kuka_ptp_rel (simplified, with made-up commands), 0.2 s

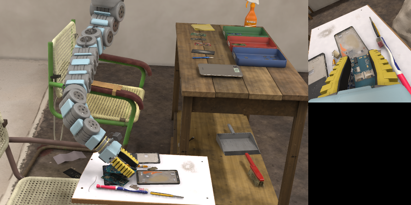R joints 21 26 -10 0 50 -25 87, 831 183 42, 14 79 -60, 98 -18 0, 43. Torso joints 6. Base. Camera 2272 261 962, -91 -1 -41, -3 100 4

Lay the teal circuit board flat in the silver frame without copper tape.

PTP_REL {A1 10.67, A2 -1.84, A3 -7.18, A4 1.97, A5 -7.09, A6 -0.27, A7 5.73}
GRIP(37.8)
